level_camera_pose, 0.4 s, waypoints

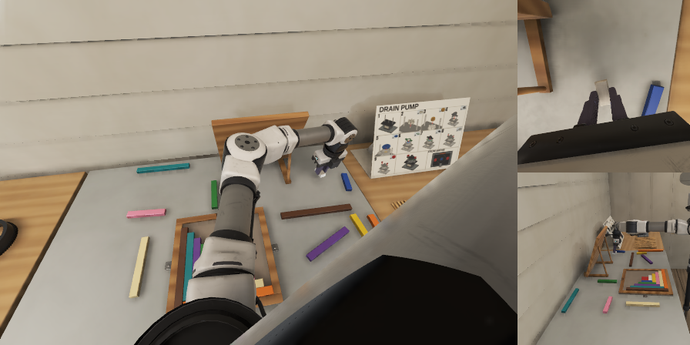R 251 603 577, -5 98 18, 94 -2 35, 21. Base. Camera 660, 0 73 68, 100 0 0
R563651394495598518594498535021 B500500500

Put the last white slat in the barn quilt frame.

R555642384492599511569497572013
